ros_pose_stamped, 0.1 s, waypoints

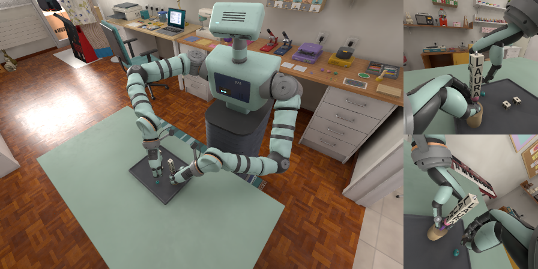R 611 -52 94, 0 -1 -100, 77 64 -1, 6, tips 13 30 104, 17 51 105, 3 47 105. L 581 -13 65, -7 -71 -71, -100 9 0, 6, tips 13 -29 104, 17 -47 105, 3 -47 105. Base. Camera 819 331 718, -55 -42 -73, -57 82 -5
right_pose: {position: {x: 0.6110, y: -0.0524, z: 0.0939}, orientation: {x: 0.427, y: 0.904, z: -0.004, w: 0.000}}
right_gripper: {position: 0.0064}
right_thumb: {thumb_x: 0.0130, thumb_y: 0.0298, thumb_z: 0.1043}
right_index: {index_x: 0.0174, index_y: 0.0506, index_z: 0.1051}
right_middle: {middle_x: 0.0032, middle_y: 0.0470, middle_z: 0.1046}
left_pose: {position: {x: 0.5810, y: -0.0132, z: 0.0650}, orientation: {x: 0.623, y: -0.682, z: 0.257, w: 0.284}}
left_gripper: {position: 0.0058}
left_thumb: {thumb_x: 0.0126, thumb_y: -0.0286, thumb_z: 0.1038}
left_index: {index_x: 0.0172, index_y: -0.0469, index_z: 0.1048}
left_middle: {middle_x: 0.0031, middle_y: -0.0471, middle_z: 0.1054}
base: {forward: 0.0000, left: 0.0000, turn_left: 0.000}

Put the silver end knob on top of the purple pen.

right_pose: {position: {x: 0.6287, y: -0.0482, z: 0.1177}, orientation: {x: 0.289, y: 0.957, z: -0.001, w: 0.000}}
right_gripper: {position: 0.0000}
right_thumb: {thumb_x: 0.0140, thumb_y: 0.0408, thumb_z: 0.1003}
right_index: {index_x: 0.0168, index_y: 0.0413, index_z: 0.1021}
right_middle: {middle_x: 0.0032, middle_y: 0.0440, middle_z: 0.1036}
left_pose: {position: {x: 0.5809, y: -0.0127, z: 0.0659}, orientation: {x: 0.622, y: -0.683, z: 0.258, w: 0.281}}
left_gripper: {position: 0.0000}
left_thumb: {thumb_x: 0.0137, thumb_y: -0.0357, thumb_z: 0.1014}
left_index: {index_x: 0.0169, index_y: -0.0423, index_z: 0.1031}
left_middle: {middle_x: 0.0035, middle_y: -0.0444, middle_z: 0.1038}
base: {forward: -0.0001, left: 0.0010, turn_left: -0.001}
